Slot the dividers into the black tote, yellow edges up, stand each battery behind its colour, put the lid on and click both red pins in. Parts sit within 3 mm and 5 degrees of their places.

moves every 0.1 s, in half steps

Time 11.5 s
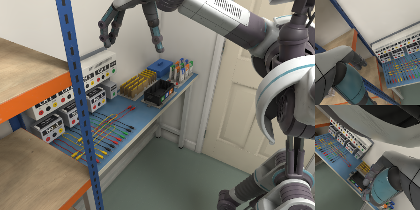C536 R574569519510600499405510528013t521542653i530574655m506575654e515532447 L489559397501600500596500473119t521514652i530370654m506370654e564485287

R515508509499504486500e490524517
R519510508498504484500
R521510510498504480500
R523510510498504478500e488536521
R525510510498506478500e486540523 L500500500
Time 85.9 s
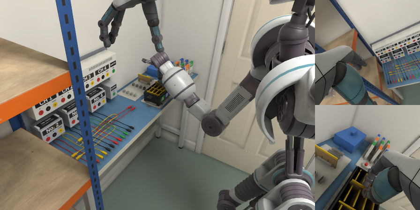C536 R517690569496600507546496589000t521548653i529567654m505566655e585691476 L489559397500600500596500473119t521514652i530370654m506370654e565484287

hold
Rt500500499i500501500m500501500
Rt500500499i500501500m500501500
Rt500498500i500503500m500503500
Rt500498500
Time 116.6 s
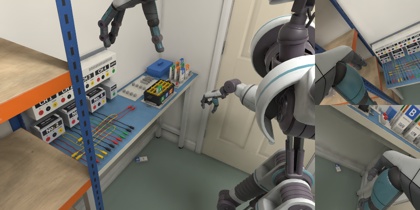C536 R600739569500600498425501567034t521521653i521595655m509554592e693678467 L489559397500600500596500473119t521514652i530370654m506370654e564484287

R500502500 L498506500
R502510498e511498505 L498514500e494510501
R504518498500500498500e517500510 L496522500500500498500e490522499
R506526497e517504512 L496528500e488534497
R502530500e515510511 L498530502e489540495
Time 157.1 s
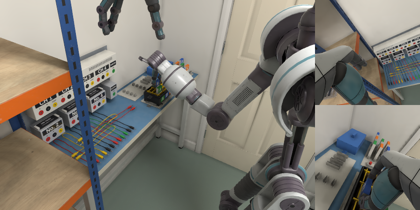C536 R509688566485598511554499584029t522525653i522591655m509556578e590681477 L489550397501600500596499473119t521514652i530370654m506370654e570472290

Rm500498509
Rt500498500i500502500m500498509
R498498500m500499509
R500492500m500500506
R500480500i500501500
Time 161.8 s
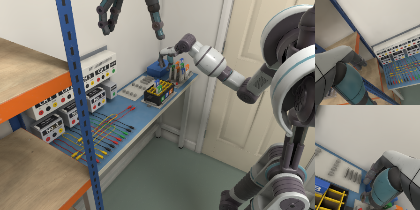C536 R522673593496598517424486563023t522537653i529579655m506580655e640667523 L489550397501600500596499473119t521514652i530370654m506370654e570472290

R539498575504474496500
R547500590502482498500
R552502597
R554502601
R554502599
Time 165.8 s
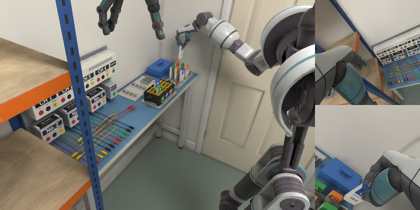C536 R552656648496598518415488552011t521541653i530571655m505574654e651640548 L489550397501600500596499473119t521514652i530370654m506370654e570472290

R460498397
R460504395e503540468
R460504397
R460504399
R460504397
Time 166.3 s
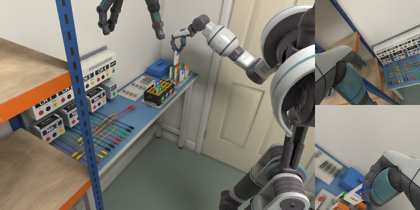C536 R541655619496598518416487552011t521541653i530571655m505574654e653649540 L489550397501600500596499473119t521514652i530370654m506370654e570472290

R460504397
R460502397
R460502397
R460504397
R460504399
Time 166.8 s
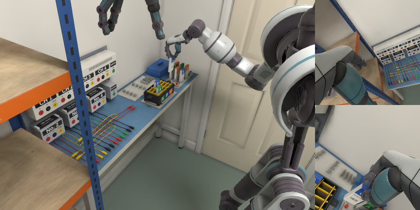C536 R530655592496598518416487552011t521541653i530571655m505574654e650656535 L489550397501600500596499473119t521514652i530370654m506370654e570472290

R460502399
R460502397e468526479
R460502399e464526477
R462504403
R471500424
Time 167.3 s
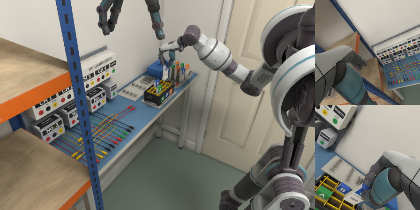C536 R520655566496598518416487552011t521541653i530571655m505573654e643662529 L489550397501600500596500473119t521514652i530370654m506370654e570472290

R486502461
R495500490
hold
hold
hold
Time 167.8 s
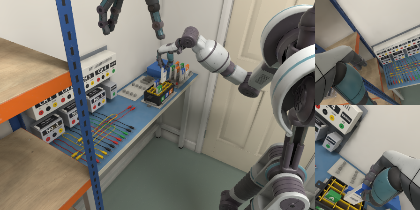C536 R518655560496598518416487552011t521541653i530571655m505573654e641663528 L489550397501600500596500473119t521514652i530370654m506370654e570472290

R502524502498504498500
R502548504498506496500
R502562504498506496500
R500560504500504498500
R500564502
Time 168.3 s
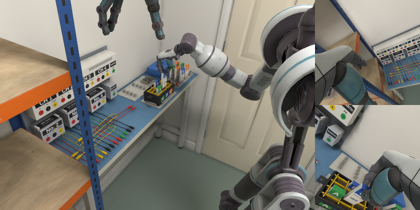C536 R519667561499599516417490555011t521541653i530571655m505573654e643666524 L489550397501600500596499473119t521514652i530370654m506370654e570472290

R500568500
R500570500
R502566500
R500548500
R500532500
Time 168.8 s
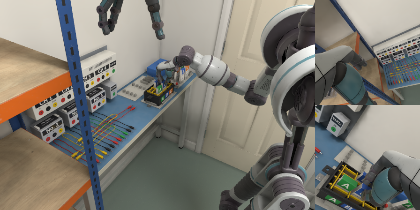C536 R519682561500599516417490556011t521541653i530571655m505573654e648670518 L489550397501600500596500473119t521514652i530370654m506370654e570472290

R500512500t503522492i499486495
hold
hold
hold
R498498500
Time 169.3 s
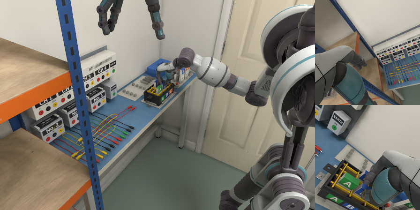C536 R519685561499599517417490555011t522542653i529572655m505573654e648670517 L489550397501600500596500473119t521514652i530370654m506370654e570472290

hold
hold
R500502500t502516495i500489496m501495498
Rt501506499i500496499m500498500
Rt500499500i500501500m500501500
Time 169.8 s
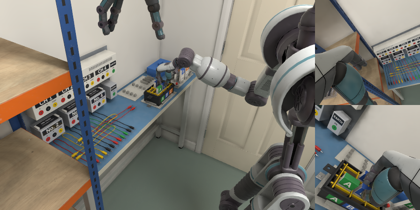C536 R519685561499599517417490555012t521541653i529572655m506574655e648670517 L489550397501600500596499473119t521514652i530370654m506370654e570472290

hold
Ri500501500m500501500
Rt500500499i500501500m500501500
Rt500498500i500503500m500503500
Rt500496500i500504500m500505500
Rm500503500
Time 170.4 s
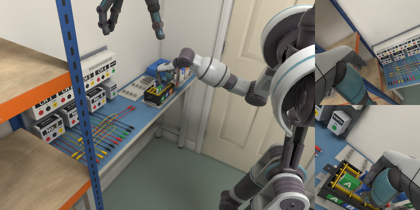C536 R519685561499599517417490555020t521537653i529577655m505578655e648670517 L489550397501600500596499473119t521514652i530370654m506370654e570472290

Rt500499500i500503500
R498498500
R498486500
R502472502m500501500
R511450515496500498500
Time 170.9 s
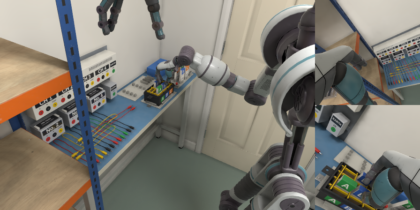C536 R519681561499599516417490556022t521537653i529579655m505579655e647670518 L489550397501600500596499473119t521514652i530370654m506370654e570472290

R521438534492498497500
R536452563485496495500
R551480588481496494500
R558494597481496494500
R560496599483496496500
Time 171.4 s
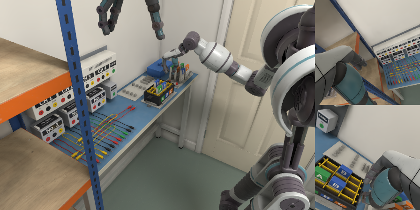C536 R530673580503600503415501553023t521537653i529579655m505580655e650661529 L489550397501600500596499473119t521514652i530370654m506370654e570472290

R560498597490498497500
R559500595
R559502591500500498500
R559502593500500500500
R559504593502500504500
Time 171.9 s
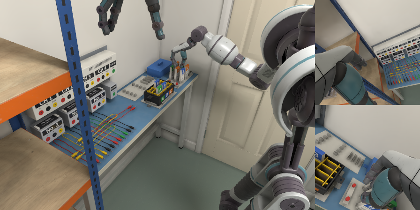C536 R546674604504600499415504552023t521537653i529579655m505580655e657654535 L489550397501600500596500473119t521514652i530370654m506370654e570472290

R563508592507500507500
R565510590509500511500
R565512586510500515500
R560512577511500515500
R548510564509502513500
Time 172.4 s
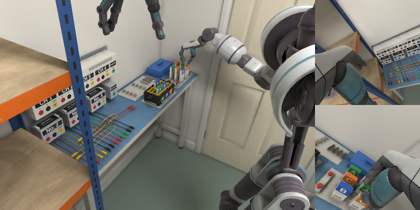C536 R561677627493600506415491552023t521537653i529579655m505580655e663653534 L489550397501600500596500473119t521514652i530370654m506370654e570472290

R528506537507502507500
hold
hold
hold
hold
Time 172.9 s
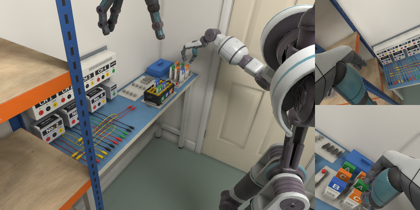C536 R563677630491599508416488552023t521537653i529579655m505580655e664653533 L489550397501600500596499473119t521514652i530370654m506370654e570472290

hold
R500518500500502500500
R500536500
R500546500500502500500
R500542502t500502500i501496500m500498500
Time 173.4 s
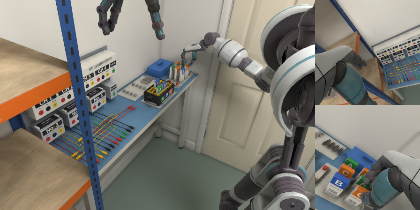C536 R563684630491599508416488553022t521537653i529579655m505580655e664655531 L489550397501600500596499473119t521514652i530370654m506370654e570472290

R500528502t500505500i501493500m500495500
R498510502m500495500
Rt500505500i500493499m500494500
Rt500499500i500498499m500494500
Rt500501499i499497499m500499499
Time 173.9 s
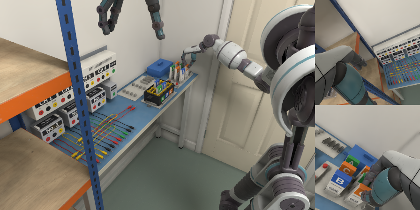C536 R563687630491599508416488553014t521539654i530572655m505573655e663656530 L489550397501600500596500473119t521514652i530370654m506370654e570472290

Rt501510497i499493498m501498498
Rt502519495i499489497m501497498
Rt503524493i500486495m501494498
hold
R500496500i500485494m500493497
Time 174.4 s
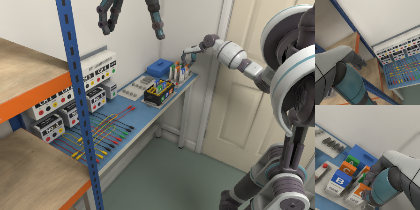C536 R563687630491599508416488553011t521542653i530572655m506574655e663656530 L489550397501600500596499473119t521514652i530370654m506370654e570472290

R500478500t502521493
R498454500
R498424498e500484518
R500402498
R497392494
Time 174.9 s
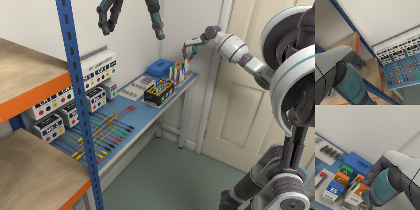C536 R563670630491599508416488554011t521541653i531571655m506574654e664653534 L489550397501600500596499473119t521514652i530370654m506370654e570472290

R493392489
R474418462
R457448434
R444478415
R439494407500498500500
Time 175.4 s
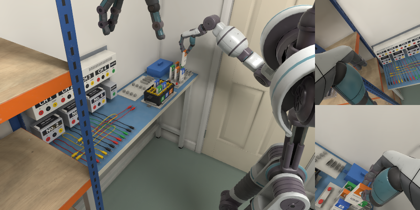C536 R554654616491599509417487554011t521541653i531571655m506574654e663649537 L489550397501600500596499473119t521514652i530370654m506370654e570472290

R437504406
R439506405
R439504405498498500500
R439502407e471522487
R439504407
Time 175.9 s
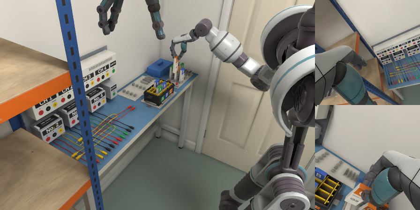C536 R538654591491599509416488553011t521541653i531571655m506574654e658655533 L489550397500600500596500473119t521514652i530370654m506370654e570472290

R439504407
R443504411500498500500
R448502423
R469502453
R488500483
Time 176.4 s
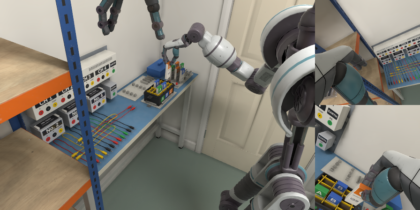C536 R526655573491599509416487552011t521541653i531571655m506574654e651659531 L489550397501600500596499473119t521514652i530370654m506370654e570472290

R500500500t503522493
hold
hold
hold
R500524502498504498500
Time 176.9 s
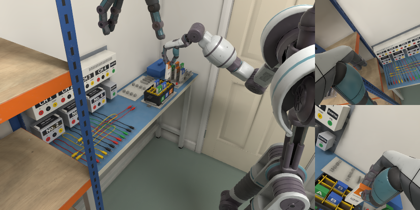C536 R526655573491599509416487552011t521541653i531571655m506573654e651659531 L489550397501600500596500473119t521514652i530370654m506370654e570472290

R502548504496510496500
R502562504496510496500
R500560502
R500564500500502500500
R502568500
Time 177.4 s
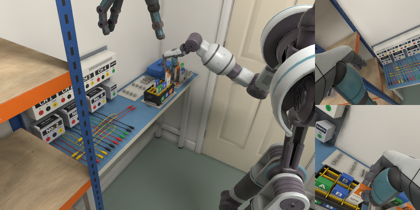C536 R526672574493600507418490557011t521541653i531571655m506573654e652663525 L489550397501600500596499473119t521514652i530370654m506370654e570472290

R502570500
R500566500
R500550500
R500532500
R500512500
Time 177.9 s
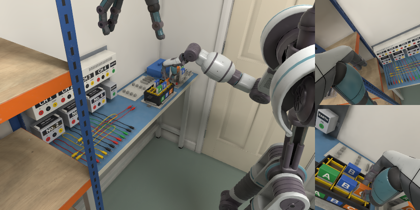C536 R526685574493600507418490557011t521541653i531571655m506573654e655667519 L489550397501600500596499473119t521514652i530370654m506370654e570472290

hold
hold
hold
Rt502511497i499493498m500497499
Rt499500500i500499500m500499500
Rt500499500i500501500m500501500
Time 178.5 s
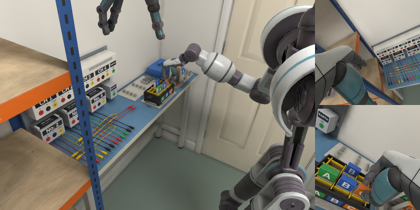C536 R526685574493600507418490557013t521540654i531572655m506574655e655667519 L489550397501600500596499473119t521514652i530370654m506370654e570472290

R500500500
Rt500500499i500501500m500502500
Ri500501500
Rt500496500i500504500m500505500
Rt500496500i500504500m500504500
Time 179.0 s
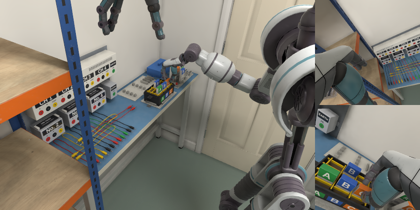C536 R526685574493600507418490557019t521537653i531575655m506578655e655667519 L489550397501600500596499473119t521514652i530370654m506370654e570472290

Rt500497500m500502500
Rt501500500i500503500
R500492500t501502500
R500480500i499501500
R503460510498500498500t500501500i499501500m500501500
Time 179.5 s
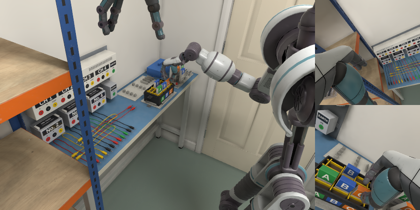C536 R526682574493600507418490557022t521537653i530579655m506579655e655667520 L489550397501600500596499473119t521514652i530370654m506370654e570472290

R510442525495498494500
R519444550493496491500
R532468577490494485500
R540490597490494485500
R542498602491494487500
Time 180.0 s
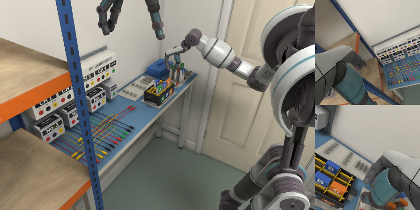C536 R534673591503600500416503554022t521537653i530579655m506580655e653656533 L489550397501600500596499473119t521514652i530370654m506370654e570472290

R542500600e499464536
R544500598498498496500e501472526
R545504594502500500500
R545504596504500504500
R547510594507500509500
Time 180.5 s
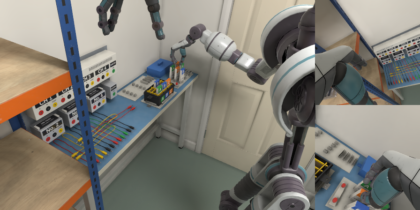C536 R545674616504600499415504552022t521537653i530579655m506580655e654649541 L489550397501600500596500473119t521514652i530370654m506370654e570472290

R549510594511500515500
R548512586514502519500
R543512572512502519500
R529508549509500513500
R512506523507500505500
